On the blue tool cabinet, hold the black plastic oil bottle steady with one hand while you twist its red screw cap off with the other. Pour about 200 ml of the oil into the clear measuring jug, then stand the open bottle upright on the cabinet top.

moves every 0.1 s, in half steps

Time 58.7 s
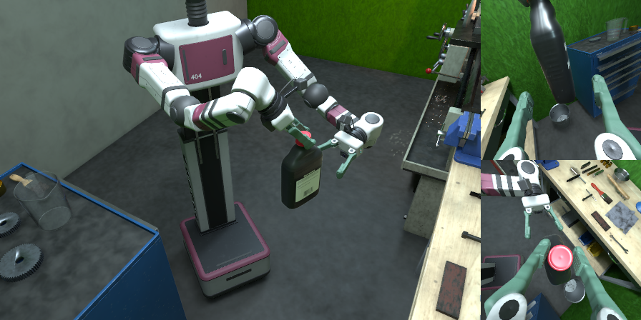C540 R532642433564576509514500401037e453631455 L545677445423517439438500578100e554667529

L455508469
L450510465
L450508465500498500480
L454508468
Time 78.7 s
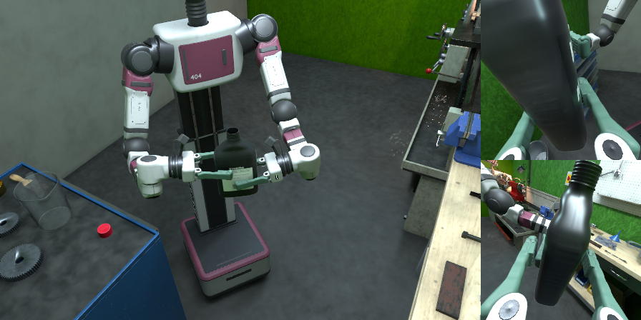C540 R481668443598510514514499401078e400683485 L483681443402517486486500599055e524670508

R533502508
R519502504
R508500502500500500470
hold
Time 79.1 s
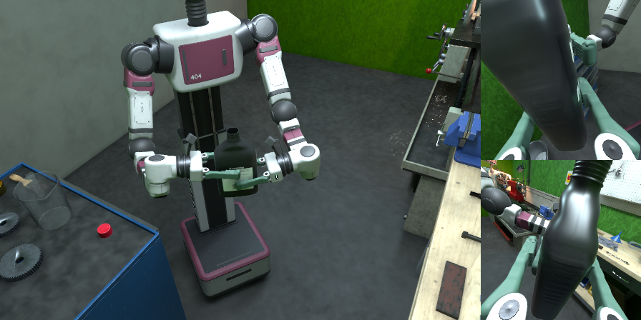C540 R485669443598511514514499401078e404684485 L483681443402517486486500599055e524670508

R499500503
hold
R499498503
hold
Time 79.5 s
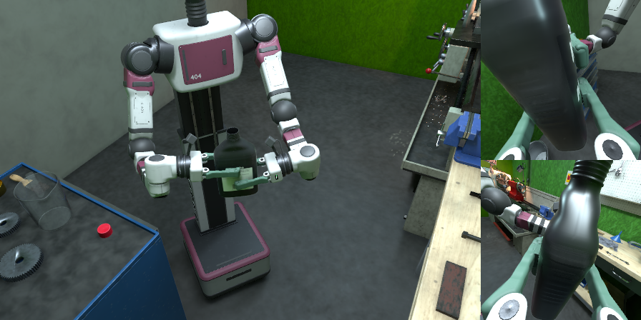C540 R485669443598511514514500401056e405684485 L482681443402517486486501599055e524670508

hold
hold
hold
hold
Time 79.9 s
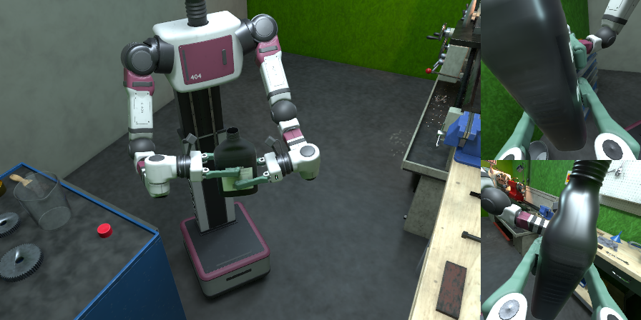C540 R485669443598511514514499401055e405684485 L482681443402517486486501599054e524670508

R499498503500500500490
hold
hold
hold
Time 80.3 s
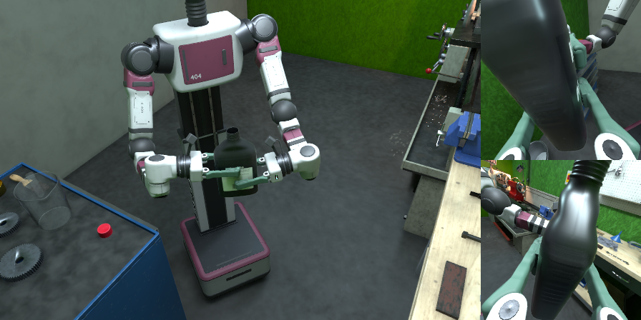C540 R485669443598511514514500401055e405684485 L482681443402517486486501599054e524670508

hold
hold
hold
L499498503502500499534
hold
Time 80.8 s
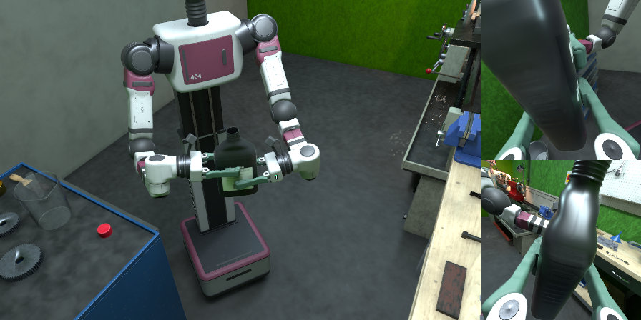C540 R485669443598510514514500401054e405684485 L482681443402517486486501599054e524670509

hold
L500498500
R499496503 L500500500500500500500
hold
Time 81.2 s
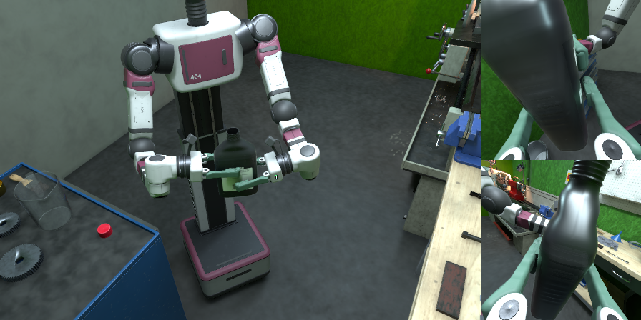C540 R485669443598511514514500401055e404684485 L483681442402517486486500599076e524670508

L499500503
hold
L502500503
R497494502 L509498504
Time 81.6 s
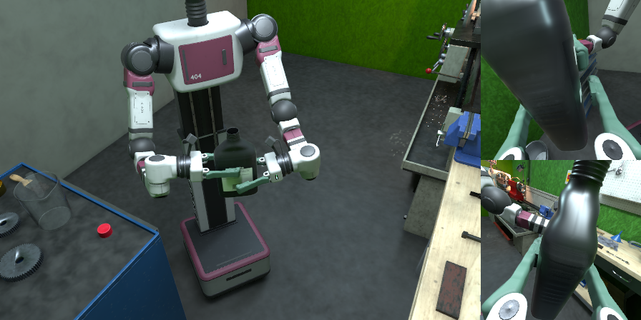C540 R485669443598511514514500401055e404684485 L483681442402517486486500599088e525670508

R488496500 L525494506
R478496499 L543490508
R469498496500504500500 L559488511
R465498489502508499500 L564488512
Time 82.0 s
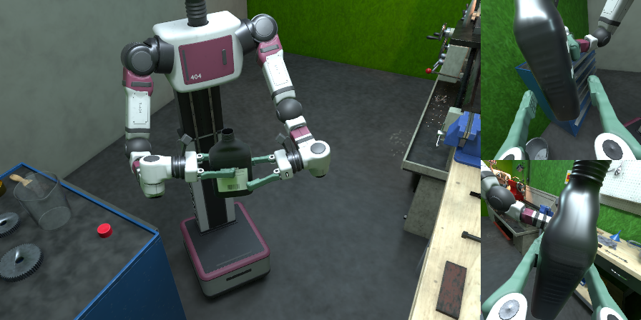C540 R481669443599511513513500401055e400683485 L492680444402517486486500599088e530668509

R461502479507518496500 L564488512
R459504469510530494500 L561488511
R453506463513538494500 L549490510
R450506461513540494500 L529492508
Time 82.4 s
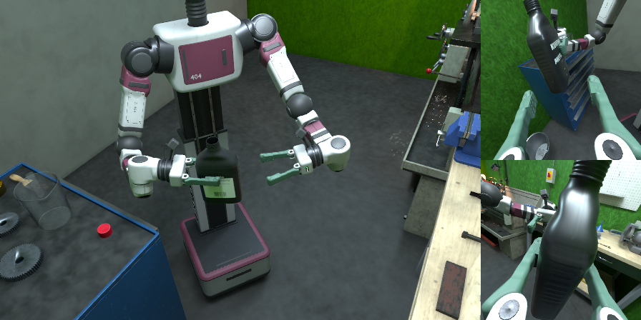C540 R471670436599508493492507401055e391684491 L505677446402517486486500599088e538664509

R445506461513542494500 L512496504
R439506463515544493500
R432504467514544492500
R427504470514544492500
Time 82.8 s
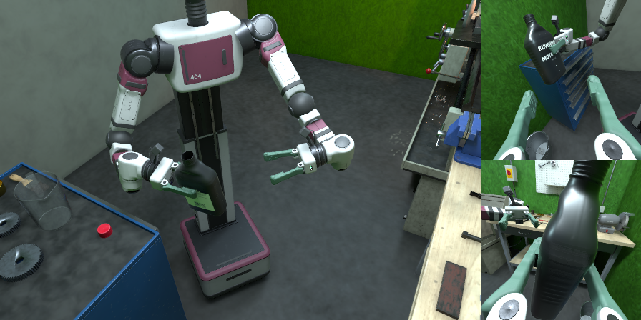C540 R458672427592506461461518410055e381683500 L507677446402517486486500599088e539664509

R425504474511544491500
R420502477511544491500
R416500482511544491500
R412498487510544489500
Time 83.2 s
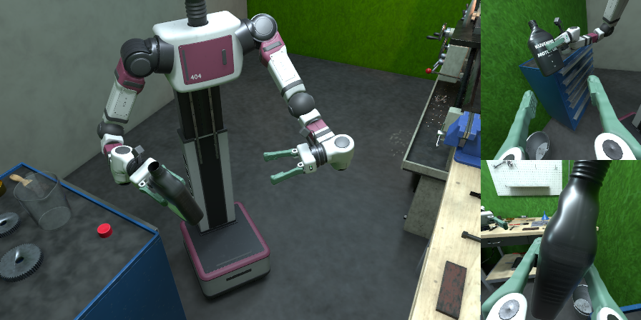C540 R440674421574506433435528430055e372680510 L507677446402517486486500599088e539664509

R408496492510544489500
R405496498507544489500
R402494505507544489500
R401494512507544489500
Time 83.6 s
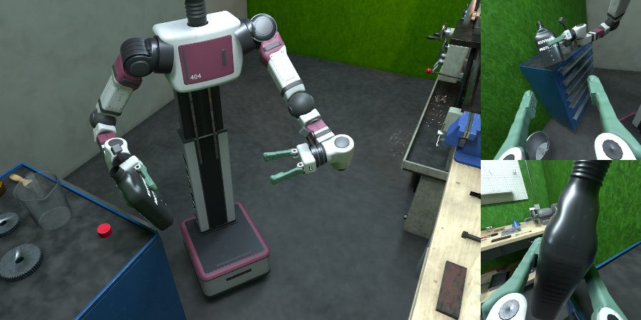C540 R418674420549507413418538457055e363674521 L507677446402517486486500599088e539664509

R400492518505546490500e463462542
R399488523504546491500
R400484529503544489500
R402484535501544490500
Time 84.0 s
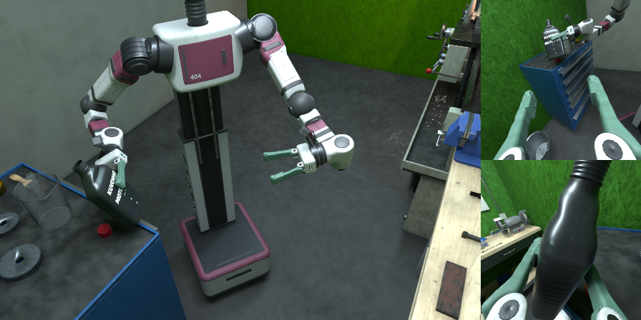C540 R395672425517509402412546489055e355665530 L507677446402517486486500599088e539664509

R412484536499540487500
R429488533499530479500
R448494523496520472500
R467498511496510463500
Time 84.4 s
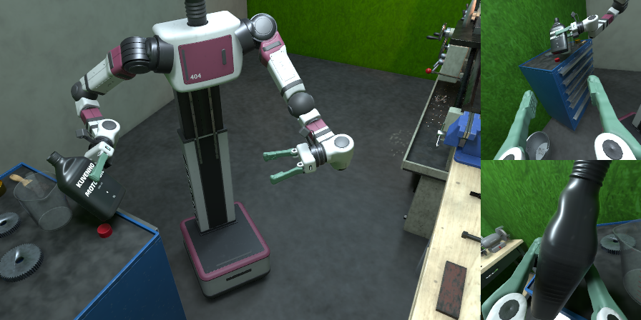C540 R379670431495508400420559509055e349655535 L507677446402517486486500599088e539664509

R482500504494504457500
R488498503494500457500
R492494505495500458500
R496492505494500461500
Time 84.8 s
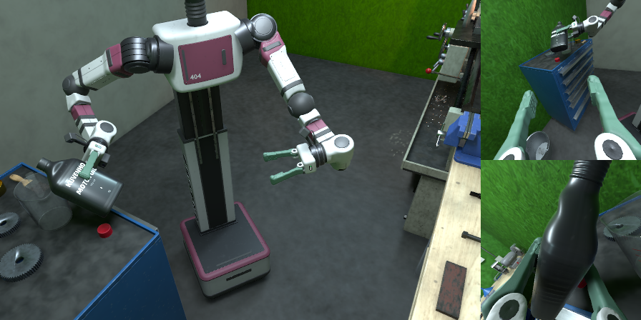C540 R375671432497506400443582507055e345648533 L507677446402517486486500599088e539664509

R499492503495500470500
R501494502497500483500
hold
hold
